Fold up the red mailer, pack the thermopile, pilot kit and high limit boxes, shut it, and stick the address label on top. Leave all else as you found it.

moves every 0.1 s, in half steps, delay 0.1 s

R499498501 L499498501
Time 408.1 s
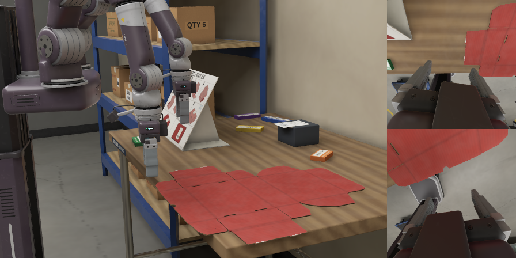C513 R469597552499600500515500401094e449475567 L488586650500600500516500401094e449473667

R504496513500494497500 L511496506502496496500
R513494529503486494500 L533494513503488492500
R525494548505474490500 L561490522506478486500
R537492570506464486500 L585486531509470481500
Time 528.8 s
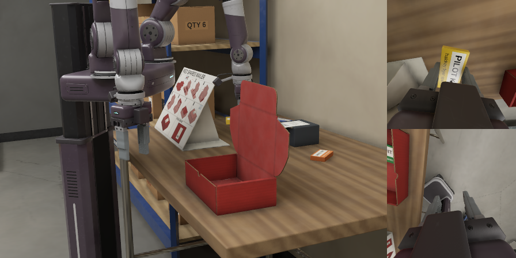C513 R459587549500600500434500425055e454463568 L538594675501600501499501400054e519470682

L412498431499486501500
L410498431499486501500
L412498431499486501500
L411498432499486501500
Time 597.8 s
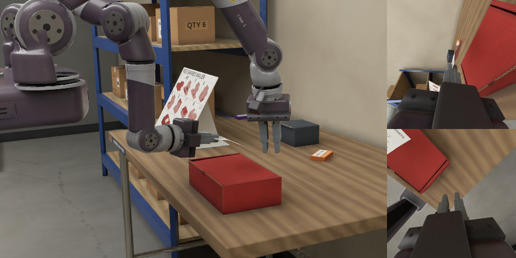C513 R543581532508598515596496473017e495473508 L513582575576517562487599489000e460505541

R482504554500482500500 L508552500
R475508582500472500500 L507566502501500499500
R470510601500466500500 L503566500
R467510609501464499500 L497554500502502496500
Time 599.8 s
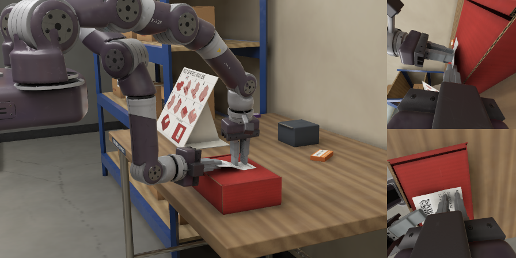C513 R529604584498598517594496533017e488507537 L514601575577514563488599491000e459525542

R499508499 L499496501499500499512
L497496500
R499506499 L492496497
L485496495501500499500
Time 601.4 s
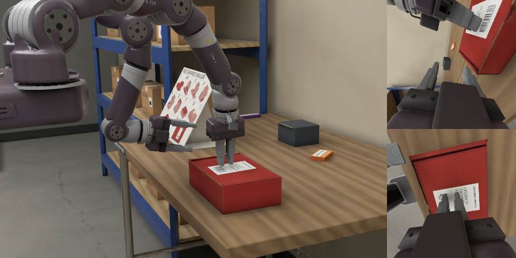C513 R517604580499598518594495533017e484495538 L496587603592522533480598493060e460509587

R496510496
R497506497
hold
hold
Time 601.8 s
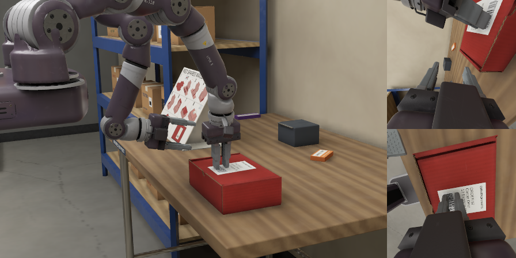C513 R516605579498598518594496533016e484496538 L497587603592521533480598493060e460510588

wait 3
L500498497
hold
L500498497
hold
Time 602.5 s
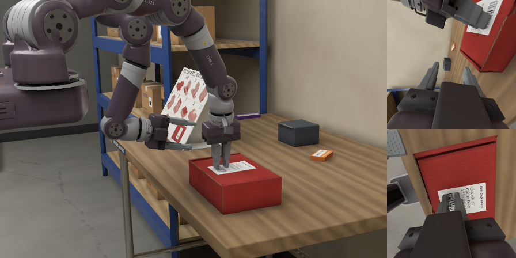C513 R516605579498598517594496533016e484496538 L497587603592521533480598493060e460510587

hold
R497484497
R499460496500500500508
R505434482
R506424459500500500513
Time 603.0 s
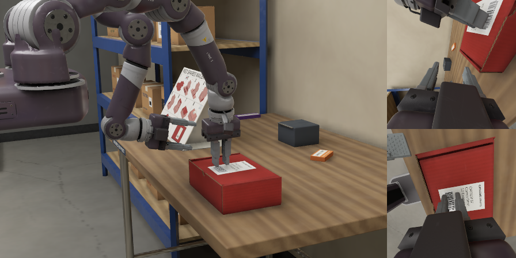C513 R516600579498598517594496533024e484488536 L497587603592521533480598493060e460510587

R511432435
R516448417500500500514
R520458406
R520460406499500501513
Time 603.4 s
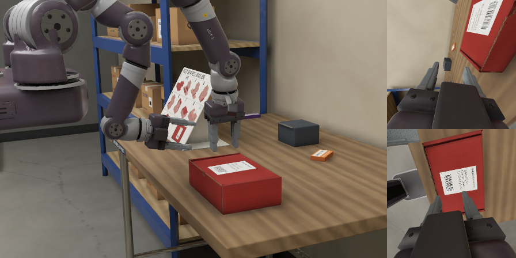C513 R519587564499598518594495533051e485475526 L497587603592521533480598493060e460510587

R517460409
R515462416499500501505
R511472435
R508480455
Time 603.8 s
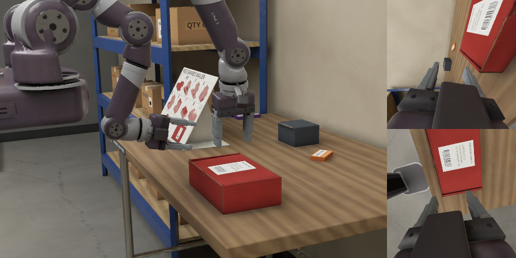C513 R523579546498598519594495533069e486467515 L497587603592521533480598493060e460510587

R502490476
R500496492
hold
hold
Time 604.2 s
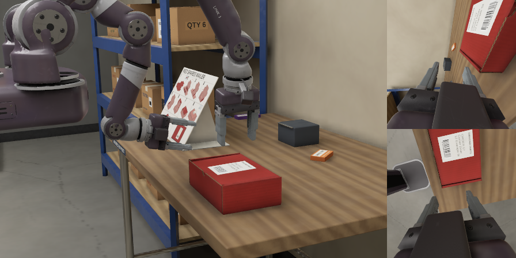C513 R523577542498598518594496533069e486466513 L497587603592521533480598493060e460510587

L488482516
L477466534
L467452552499500499500
L462444562
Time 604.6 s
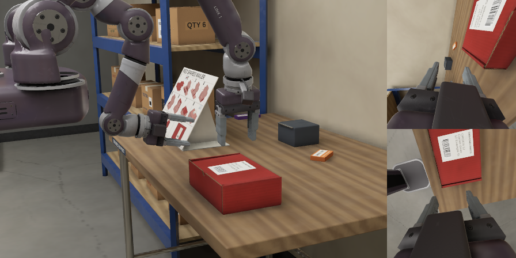C513 R524577542498598518594496533069e486466513 L494583607592522533480598493060e457504597

L466450555
L476464539
L486480518
L496492504
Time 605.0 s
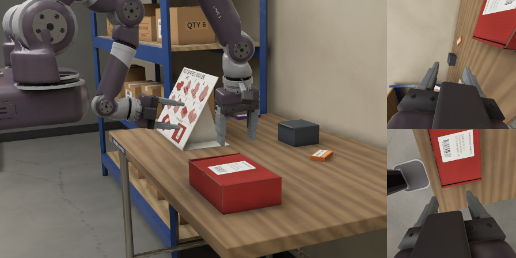C513 R523577542498598518594496533069e486466513 L488574617592521533480598493060e450497608

hold
hold
hold
hold
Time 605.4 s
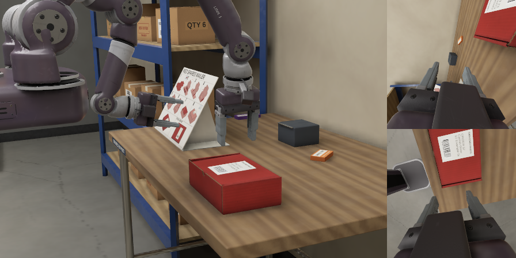C513 R524577542498598518594496533069e486466513 L488573618592521533480598493060e450496610

hold
hold
hold
hold
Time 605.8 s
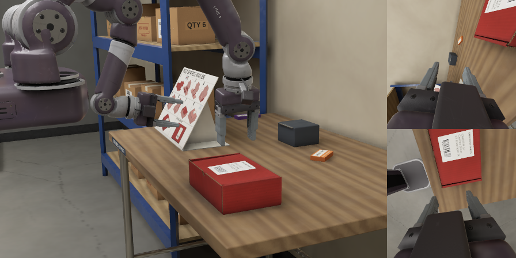C513 R523577542498598518594496533069e486466513 L487573618592521533480598493060e450496609

hold
hold
hold
hold
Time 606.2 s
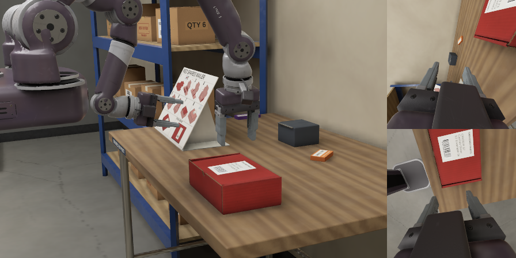C513 R523577542498598518594496533069e486466513 L488573618592521533480598493060e450496609

done
